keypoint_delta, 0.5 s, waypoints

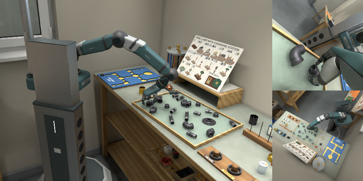R 98 708 1379, -5 96 29, -99 -1 -16, 24, tips 15 19 125, 15 74 126, 6 43 74. Base. Camera 743, 1 41 91, 100 -3 0

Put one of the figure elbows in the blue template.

R500505501505501500496501499t500499500i500500500m500500500 B500500500
